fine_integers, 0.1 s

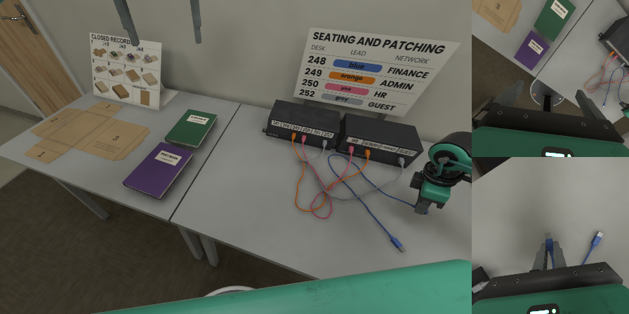R 332 -574 61, -19 -18 -97, -70 71 1, 13. L 574 69 453, 0 0 -100, 0 -100 0, 110. Base. Camera 132 -12 583, 66 -8 -75, -12 -99 0
33203,-57402,6097,11041,-26787,1343,1285,57404,6930,45286,-31394,-7,36,11000,0,0,0

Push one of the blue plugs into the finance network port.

35715,-57435,6070,15530,-24729,1975,0,57359,6936,45310,-31407,-3,14,11000,2,-5,1
